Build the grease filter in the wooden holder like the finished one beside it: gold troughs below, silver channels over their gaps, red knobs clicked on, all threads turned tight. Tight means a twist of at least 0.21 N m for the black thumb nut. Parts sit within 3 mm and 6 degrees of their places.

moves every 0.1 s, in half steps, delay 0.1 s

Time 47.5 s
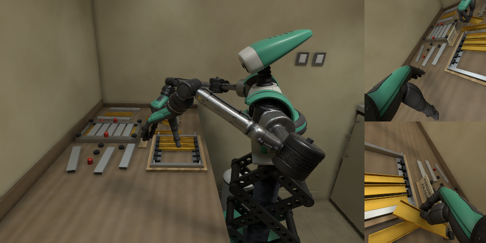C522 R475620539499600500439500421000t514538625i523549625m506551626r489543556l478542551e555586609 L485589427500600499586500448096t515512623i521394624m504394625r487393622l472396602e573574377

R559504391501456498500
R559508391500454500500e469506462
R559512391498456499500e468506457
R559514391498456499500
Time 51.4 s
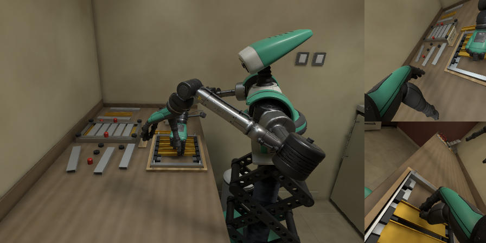C522 R501638490494600499492499400000t515536625i523550625m506553626r489543556l478542551e542596588 L485589427500600499586500448096t515512623i521394624m504394625r487393622l472396602e573574377

Rt500498499i500506501m500503500
Rt501492499i500514500m500509500r500500503l501498502
Rt501491499i501515499r500499504l500499502
Rt500493500i501511499r500498507l500499504
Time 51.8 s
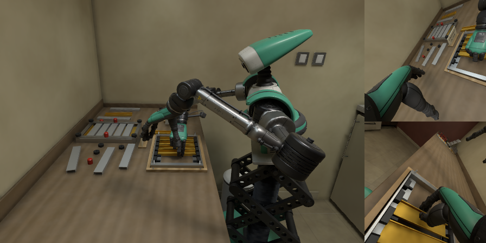C522 R501638490494600500492499400014t515531624i523559626m506560626r490542558l478541552e542596588 L485589427500600499586500448096t515512623i521394624m504394625r487393622l472396602e573574377

Rt500498500i501503499l500499503
Rt500501500r500500504l501498504
Rt500502500i500498500m500500499r500500502l501498503
Rr500500502l501499504
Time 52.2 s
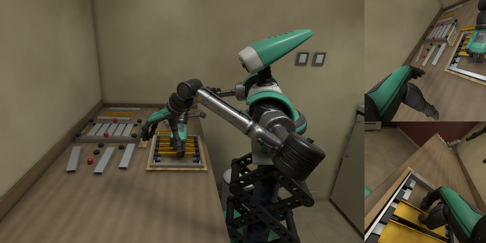C522 R501638490494600500492499400019t515529624i524563625m506562626r490541564l478539557e542596588 L485589427500600499586500448096t515512623i521394624m504394625r487393622l472396602e573574377

Rl501500502
Rt500501500r500500502
Rl500500501
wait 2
Li501500500r500508501l500501501
Li502500500m501500500r500538496l502520507
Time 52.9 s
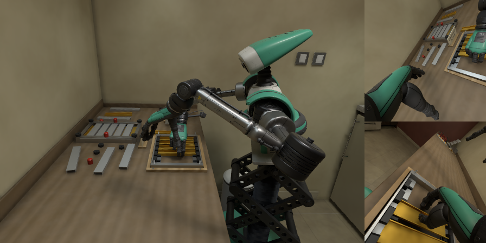C522 R501638490494600500492499400017t515530624i524562625m506562625r490541566l478539560e542596588 L485589427500600499586500448096t515512623i521394624m504394625r488394622l472396602e573574377

Lm502500500r502563471l505552499
Li502500500r502555450l507563472
Lr502530454l505543453
Lr501507474l502516460
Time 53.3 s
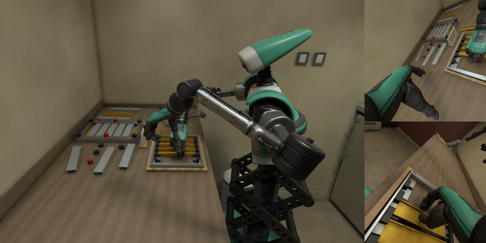C522 R501638490494600500492499400017t515530624i524562625m506562625r490541566l478539560e542596588 L485589427500600499586500448096t515512623i524395624m506394625r490460578l479461581e573574377

Lr501501493l500500480
Lr501500498l501500497
R500496500t499500500 Lt500495501i500509501m500506500r500499495l501500497
R500492500 Lt500489501i500514501m500511500
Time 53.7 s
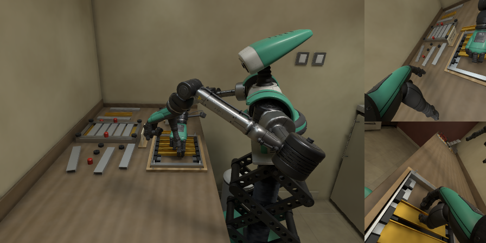C522 R501638490494600500492499400017t515530624i524562625m506562625r490541566l478539560e542595588 L485589427500600499586500448096t515510624i524400625m506397625r490460568l479461561e573574377

R500478500t500501500 L500498500t500489501i500514501m500512500
R502462501t500502500 L500496500t500487500i500511500m500512500
R501442503 L502494501t500488500i500511500m500512500
R499426508500502500500 L502494501t500487500i500511500m500512500
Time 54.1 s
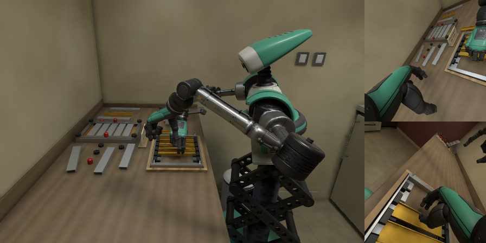C522 R501631490494600499492499400016t515532624i524562625m506562625r490541566l478539560e541593588 L485588427500600499586500448069t515496624i524414626m506410625r490460566l479461560e573574377

R499412521501506498500e497456514 Lt500487500i500511500m500512500
R498404537501512498500e505450527 L500496500t500488500i500512500m500512500
R498398554501516498500e513450536 L499494502t500490500i500512500m500512500
R497396569501520498500e521452543 L501492504t500491500i500513500m500512500
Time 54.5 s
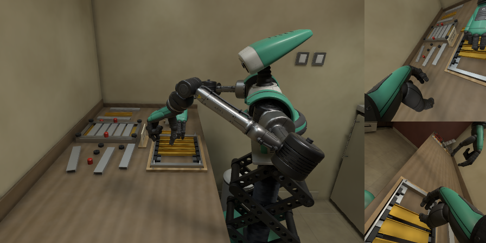C522 R500612497495600500485499401015t515532624i524562625m506562625r490541566l478539560e542583593 L485587427500600500586500448040t515482624i524428626m506425625r490460566l479461560e572573377

R499398578501524498500e526454547 L500494519500504500500t500491500i500506500m500512500
R500406585501526498500e532458549 L499494540500510500500t500490500i500506500m500505500
R506426593501528498500e544468557 L497494569500516500500t500492500m500505500
R511448603501532498500e561478570 L495490594500522500500t500496500
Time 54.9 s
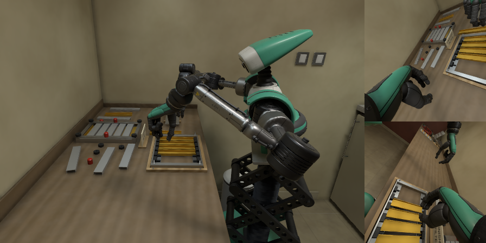C522 R501593514496600501467499406015t515532624i524562625m506562625r490541566l478539560e549575604 L485586435500600500582500443020t515471624i524437626m506435625r490460566l479461560e567573378

R520472615501534498500 L494490614500526500500t500500499i500502499m500502499
R525488623501538498500 L496492623500528500500t500495499i499504499m500504499r500500499l500500499
R532498627501540498500 L497494626500528500500t500498500i500501500m500501500r500499500l500499500
R539502626499540497500 L495494625502528501500t500493499i500503499m500503499r500500499l500500499
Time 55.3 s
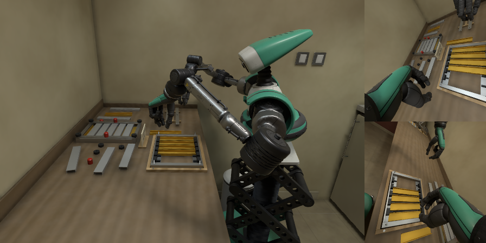C522 R506589539497600501443499418015t515532624i524562625m506562625r490541566l478539560e567575620 L484584459500600499570499428013t515467624i523440625m506439625r490460566l479461559e548572383

R549502621499538497500e624498558 L495494625502528501500t501490497i499504498m500505498r500500497l500500497e407490555
R557500617501538496500e632492546 L495498625502528501500t500501500i500498500m501499500r500500501l500500501e409486562
R565500613501538496500 L497498626502528501500r500500501l500500501e415490570
R570502611499540497500 L497500626502528501500e417492581
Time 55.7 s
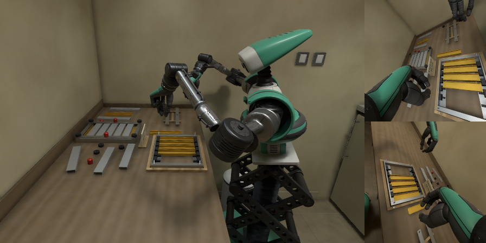C522 R518589564498600501423499437015t515532624i524562625m506562625r490541566l478539560e595574630 L483584486500600500554500416010t515465623i523440625m506440624r490460566l479461559e529570396

R575508608499540497500 L496502623500528500500e423494588
R579512603499538497500 L496504623500528500500e433492591
R582516594501536498500 L495514619502528501500e444498589
R580518581501534498500 L496530611502526501500e454506584
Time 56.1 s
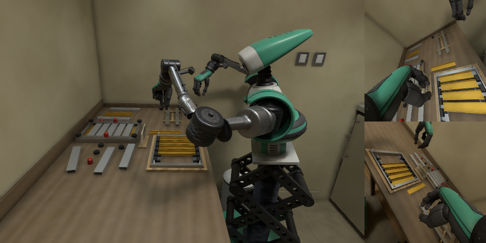C522 R534591585499600500408499460015t515532624i524562625m506562625r490541566l478539560e629572627 L482585511501600499535499407014t515467624i524438625m507438625r490460566l478461559e515569415

R567516563501528498500 L497552601502522501500e463520578
R548512544499518497500 L495572594502520501500e472528569
R527508526499510497500 L495584589502520501500e477532566
R511504512 L493590587501520503500e482536566
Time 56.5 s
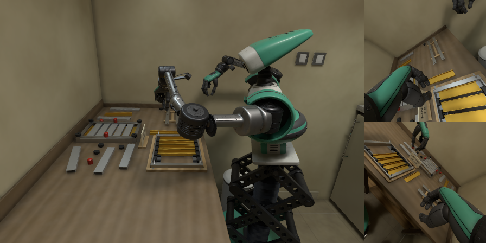C522 R545594595499600499403499474015t515532624i524562625m506562625r490541566l478539560e646571618 L482598532501600499520499402014t515467624i524438625m507438625r490460566l478461559e508573431

L494594585502520501500e485538569
L494592585502520501500e492540573
R500498500 L497586575502518501500
L497576563501514503500
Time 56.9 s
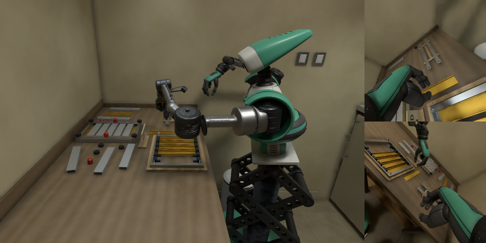C522 R545594595500600499403500475015t515532624i524562625m506562625r490541566l478539560e647571618 L481616549501600499506499400014t515467624i524438625m507438625r490460566l478461559e506581447

L498560544501510503500
L496540524
L497520508502502501500
L499508502
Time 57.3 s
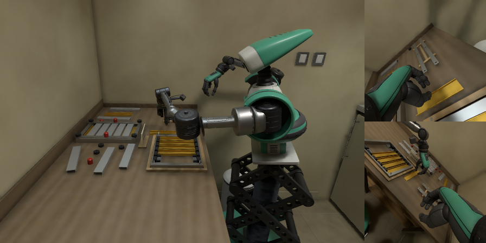C522 R545594595500600499403500474015t515532624i524562625m506562625r490541566l478539560e647571618 L480626556500600499501499400014t515467624i524438625m507438625r490460566l478461559e506586453

L500502500
hold
hold
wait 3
L501498498
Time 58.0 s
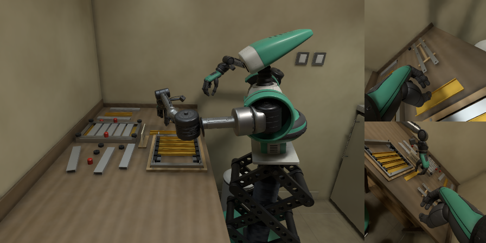C522 R545594595500600499403500474015t515532624i524562625m506562625r490541566l478539560e647571618 L480626556500600500501500400014t515468624i524438625m507438625r490460566l478461559e506586453

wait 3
L498508499
L498520499
L500534500500502500500
L500540500
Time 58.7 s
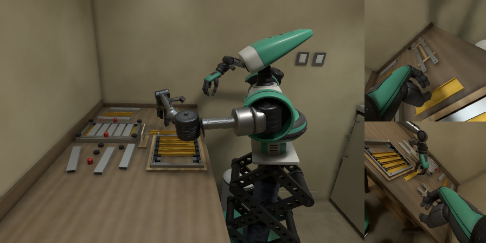C522 R545594595500600499403500474015t515532624i524562625m506562625r490541566l478539560e647571618 L480629556500600500501500400014t515467624i524438625m507438625r490460566l478461559e507588453

L501542498
L498538499
L500524500e500506500
L500512500e498498499
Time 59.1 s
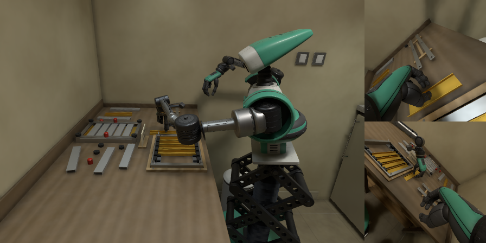C522 R545594595500600499403500474015t515532624i524562625m506562625r490541566l478539560e647571618 L480637555500600500500500400014t515467624i524438625m507438625r490460566l478461559e507591453

L500504500
L501504498
hold
L500504500
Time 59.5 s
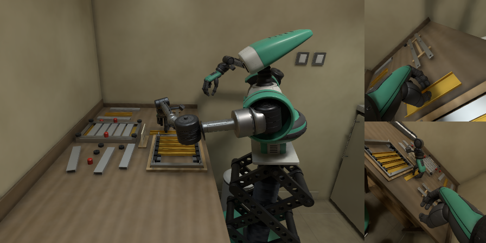C522 R545594595500600499403500474015t515532624i524562625m506562625r490541566l478539560e647571618 L480638556500600500501500400014t515467624i524438625m507438625r490460566l478461559e507591453

L500504500t500501501
Lt500502501
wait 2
L500502500t500496500i500504500m500504500
L499500502
L499498502i500504500m500504500
Lt500495500i500505500m500504500
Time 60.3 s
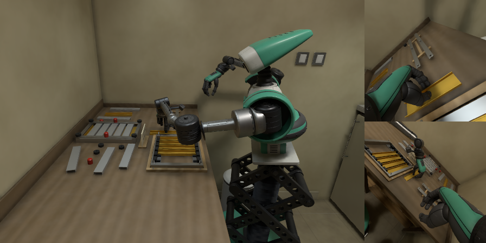C522 R545594595500600499403500474015t515532624i524562625m506562625r490541566l478539560e647571618 L480638556500600500501500400008t515465624i524441625m507441625r490460566l478461559e507591453

Lt500496500m500504500
Lt500496500i500505500m500505500
Lt500496500i500505500m500505500
Lt500498500i500501500m499500500
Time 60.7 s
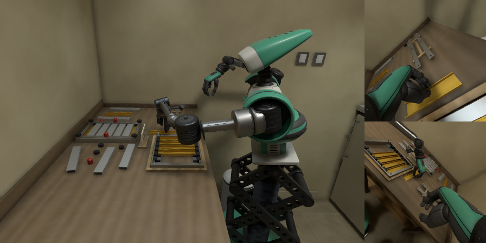C522 R545594595500600499403500474015t515532624i524562625m506562625r490541566l478539560e647571618 L480638556500600500500500400000t515461625i524446626m507446625r490460566l478461559e507591453

L500494500t501493497i499502498m499502498r500500499l501500499
L500488500t501487494i498504497m499504497r500500497l501500497
L500472500t501486494i498506497m500506497
L501458496r500500497
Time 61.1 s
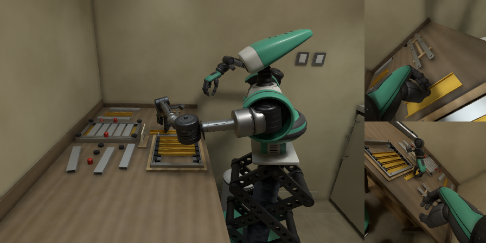C522 R545594595500600499403500474015t515532624i524562625m506562625r490541566l478539560e647571618 L480636556500600500501500400000t515459624i523446625m506446625r490460564l479461558e507590453

L503444484t501488496r500500497l501500498
L508440465l501499498
L513442439r500500497l500499498
L519446415r500500497l500500498e503478417
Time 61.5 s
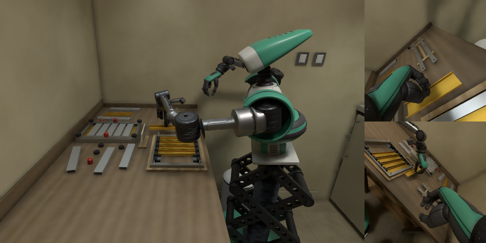C522 R545594595500600499403500474015t515532624i524562625m506562625r490541566l478539560e647571618 L481624549499600500500500400000t515459624i523446625m507446625r490460561l479460555e506586446

L523456398e512480403
L523466390r500499497l500499498e521488395
L525476384499500497500e532496395
L526488382e541498394
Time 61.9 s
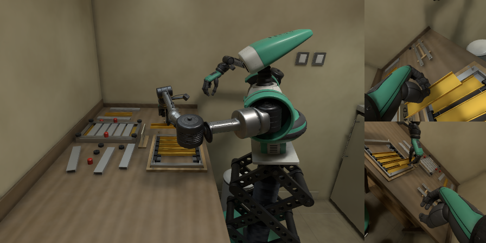C522 R545594595500600499403500474015t515532624i524562625m506562625r490541566l478539560e647571618 L485617530499600500501500400000t515459624i523446625m507446625r490460558l479460553e510583425

L526494382r500499499l500499499
L527502380
L527504380
L527510380499498497500r499499499
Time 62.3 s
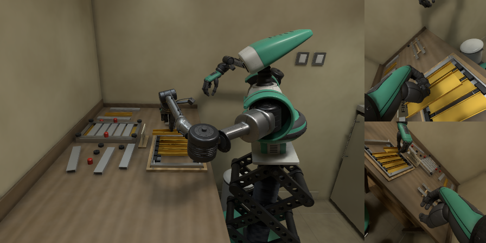C522 R545594595500600499403500474015t515532624i524562625m506562625r490541566l478539560e647571618 L491616503499600500501500400000t515459624i523446625m507446625r490459557l478458551e523583403

L525516384
L524522392
L520526412
L514530435
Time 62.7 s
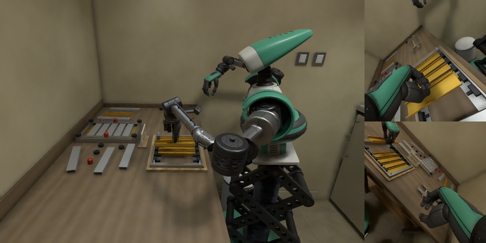C522 R545594595500600499403500474015t515532624i524562625m506562625r490541566l478539560e647571618 L495619483500600500502500400000t515459624i523446625m507446625r490458556l478458551e540581388

L509524463
L503516484
L499508496
L499504497
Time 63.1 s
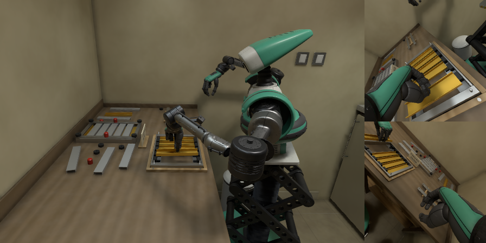C522 R545594595500600499403500474015t515532624i524562625m506562625r490541566l478539560e647571618 L497624476500600500502500400000t515459624i523446625m507446625r490458556l478458551e544580385

hold
L502500501
hold
hold
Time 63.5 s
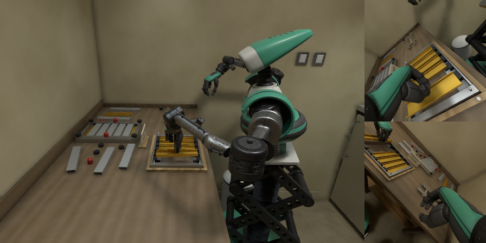C522 R545594595500600499403500474015t515532624i524562625m506562625r490541566l478539560e647571618 L497624476500600500502500400000t515459624i523446625m507446625r490458556l478458551e544580385

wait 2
L500504500499500502500
L502512501
L501522503497502503500
L503528503497502503500
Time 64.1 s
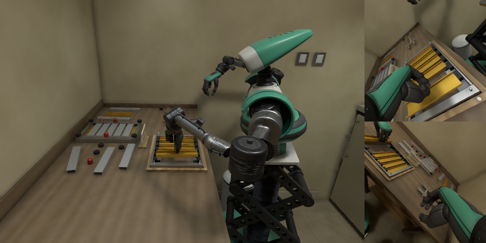C522 R545594595500600499403500474015t515532624i524562625m506562625r490541566l478539560e647571618 L497626476499600499502499400000t515459624i523446625m507446625r490458556l478458551e544580385

L502530505497502503500
L501528503497500503500
L501524498
L501522496
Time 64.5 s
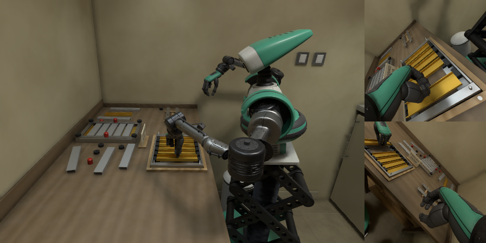C522 R545594595500600499403500474015t515532624i524562625m506562625r490541566l478539560e647571618 L497633477497600497501497400000t515459624i523446625m507446625r490458556l478458551e544582386

L501520496
L501518496
L501514498t501489496m499506497r500499499
L500508500
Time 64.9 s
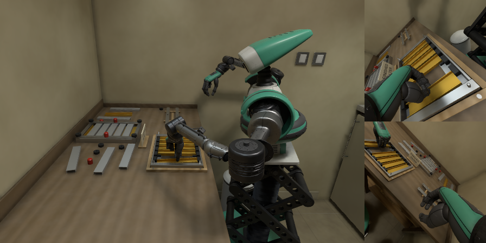C522 R545594595500600499403500474015t515532624i524562625m506562625r490541566l478539560e647571618 L497636476497600497501497400000t515459624i523446625m507446625r490458556l478458551e544582386

L500504500
L500502500
hold
hold
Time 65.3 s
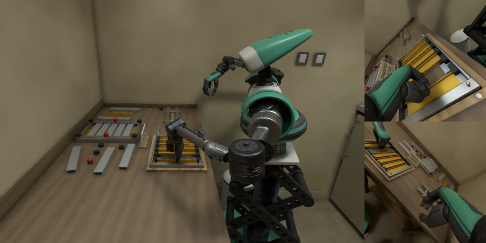C522 R545594595500600499403500474015t515532624i524562625m506562625r490541566l478539560e647571618 L497637476497600497501497400000t515459624i523447625m506447624r490457556l478458551e544582386

Lt501494498i500502499m500503498
Lt500499500i500499500m500500501
Lt500501500m500499500
Lt500502500i500498500m500498500
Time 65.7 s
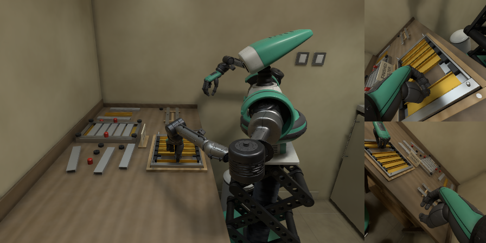C522 R545594595500600499403500474015t515532624i524562625m506562625r490541566l478539560e647571618 L497637476497600497501497400001t515461624i523445625m507445625r490457556l478458551e544582386

Lt500502500i500498500m500498500
Lt500503500i500497500m500497500
Lt500507500i500495500m500494500r500500503l500502502
Lt500509500r500501503l501502503
Lt500509500i501496500r500502507l501502506
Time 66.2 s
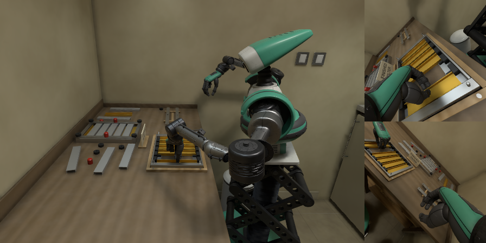C522 R545594595500600499403500474015t515532624i524562625m506562625r490541566l478539560e647571618 L497637476497600497501497400008t515464624i523441625m507441625r490458557l478459552e544582386

Lt501507501r500501504
Li500499501m500499501
Lr500500502l500500502
L500498500r500500502l500500502
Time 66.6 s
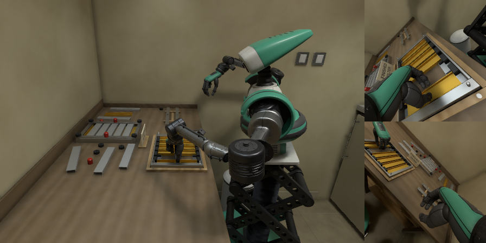C522 R545594595500600499403500474015t515532624i524562625m506562625r490541566l478539560e647571618 L497637476497600496501497400018t515471624i524438626m507438625r490459562l479461557e544582386

L500492500t500500501
L500478500t500498500r500500502
L500460500t500497500
L501440498t500497500
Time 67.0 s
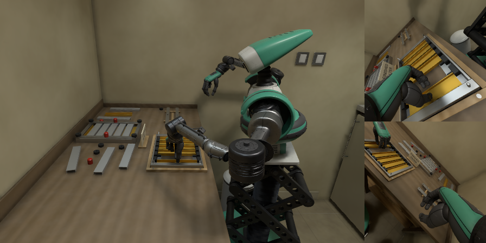C522 R545594595500600499403500474015t515532624i524562625m506562625r490541566l478539560e647571618 L497633476497600497501497400017t515471625i523438626m507438626r490459565l478461559e544582385

L501420496500498500500t500498500r500501501
L501402492500494500500
L503388486500488500500
L504384476501482498500
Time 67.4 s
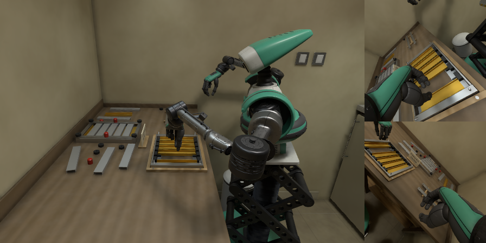C522 R545594595500600499403500474015t515532624i524562625m506562625r490541566l478539560e647571618 L498614474497600497505497400016t515469625i523438626m507438626r490460566l478461559e545578385

L508384465501474498500
L514402448501460498500
L522430425503444499500
L529460409503432499500e624480465
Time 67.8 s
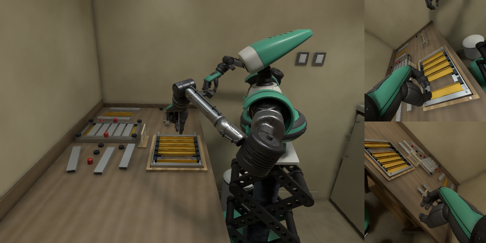C522 R545594595500600499403500474015t515532624i524562625m506562625r490541566l478539560e647571618 L500594464498600497532498405016t515469625i523438626m507438626r490460566l479461559e557573380

L536486402503428499500e644490474
L534504414503436499500
L525510439503452499500
L514508465501472498500
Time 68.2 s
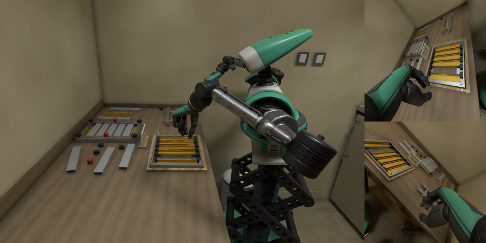C522 R545594595500600499403500474015t515532624i524562625m506562625r490541566l478539560e647571618 L507593447500600500570500429016t515469625i523439626m507438626r490460566l479461559e583571377

hold
hold
L500500500500500500500
hold
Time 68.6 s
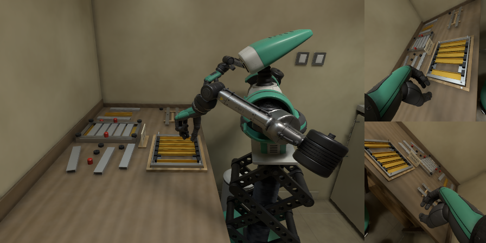C522 R545594595500600499403500474015t515532624i524562625m506562625r490541566l478539560e647571618 L508594445500600500574500432016t515469625i523438626m507438626r490460566l479461559e586571377

hold
B500500503
B501500511
B503499522
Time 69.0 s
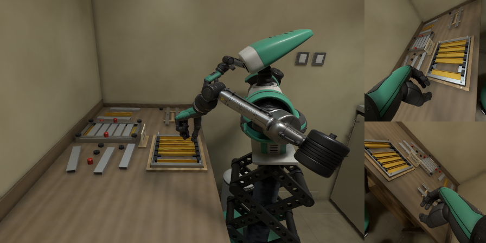C522 R544594595500600499404500473015t515532624i524562625m506562625r490541566l478539560e645571618 L508594444500600500574500433016t515469625i523438626m507438626r490460566l479461559e588571377

B504498534
B505497545
B506496555
B507495564
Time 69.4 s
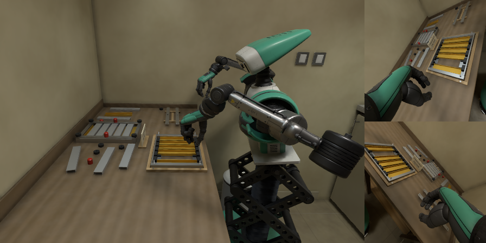C522 R531594588500600499408500462015t515532624i524562625m506562625r490541566l478539560e629571624 L514594434500600500582500443016t515469625i523439626m507438626r490460566l479461559e601571377

B508495571
B509495577
B510495580
B510495582
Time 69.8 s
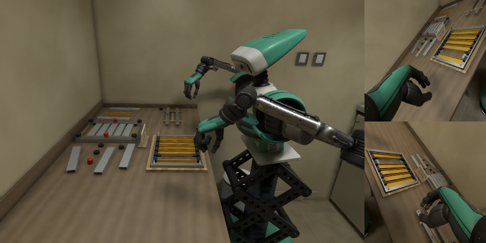C522 R511594573500600499418500443015t515532624i524562625m506562625r490541566l478539560e598571629 L527594418500600500592500462016t515469625i523439626m507438626r490460566l479461559e625571382

B509495582
L500500500 B509495580
B509495576
B508495570
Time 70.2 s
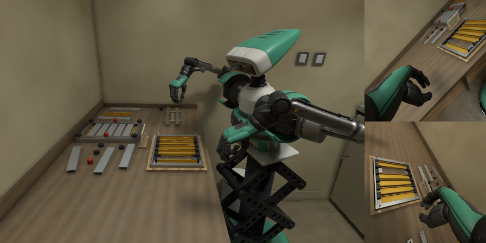C522 R494594552500600500433500426015t515532624i524562625m506562625r490541566l478539560e566571626 L545594405500600500599500484016t515469625i523439626m507438626r490460566l479461559e648571392

B507496564
B506497555
B505497545
B504498533
